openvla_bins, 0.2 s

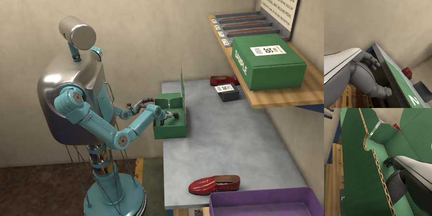R 35 112 1616, 10 79 61, 70 -49 52, 96, tips 15 -37 105, 21 129 107, 4 131 108. L -67 -35 1860, 99 -7 -13, -7 56 -83, 64, tips 15 -7 124, 21 -86 125, 4 -86 125. Base. Camera 1901, -8 -80 -60

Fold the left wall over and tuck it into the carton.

128 128 128 128 128 128 255 128 128 128 128 128 128 128 128 128 132 128 129 116 127 119 170 128 128 128 128 128 128 128 128 128 128 128 128
